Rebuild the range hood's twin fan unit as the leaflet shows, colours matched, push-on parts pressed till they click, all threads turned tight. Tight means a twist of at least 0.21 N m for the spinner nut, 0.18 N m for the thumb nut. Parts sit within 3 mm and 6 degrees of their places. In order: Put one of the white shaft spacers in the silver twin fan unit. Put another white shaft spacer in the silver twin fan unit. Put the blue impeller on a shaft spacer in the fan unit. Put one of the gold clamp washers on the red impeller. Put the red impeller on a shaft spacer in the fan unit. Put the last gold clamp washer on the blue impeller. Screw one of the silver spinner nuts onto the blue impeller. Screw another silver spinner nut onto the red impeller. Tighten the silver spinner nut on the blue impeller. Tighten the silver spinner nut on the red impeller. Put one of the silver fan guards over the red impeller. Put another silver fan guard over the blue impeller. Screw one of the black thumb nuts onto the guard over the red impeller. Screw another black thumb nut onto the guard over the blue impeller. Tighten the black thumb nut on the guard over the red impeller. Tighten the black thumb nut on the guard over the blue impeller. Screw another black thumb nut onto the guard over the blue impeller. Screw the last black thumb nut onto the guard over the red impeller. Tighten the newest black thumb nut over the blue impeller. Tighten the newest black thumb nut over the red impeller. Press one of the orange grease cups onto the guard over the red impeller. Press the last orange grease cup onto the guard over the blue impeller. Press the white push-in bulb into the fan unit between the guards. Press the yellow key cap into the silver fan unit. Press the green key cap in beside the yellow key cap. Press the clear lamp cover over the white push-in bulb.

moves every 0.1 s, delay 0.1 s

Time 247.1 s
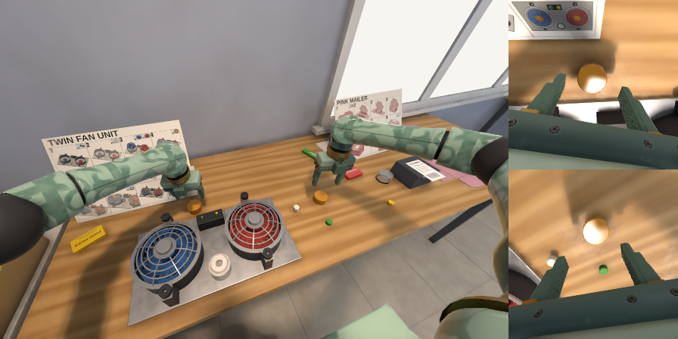C543 R570625363500600499600500507074e611552306 L449631353499598520600500506074e418556279

R501518502 L500499499
R499509500
hold
hold
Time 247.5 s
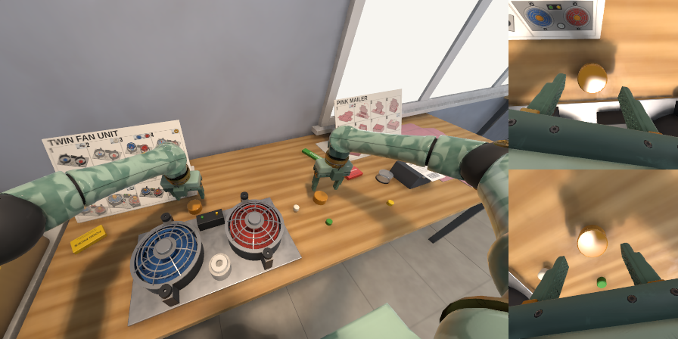C543 R571630364500600500600500507074e610554307 L449631353499598521600500506074e418556279

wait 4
R499499500
hold
hold
hold
R500506499
R500513499
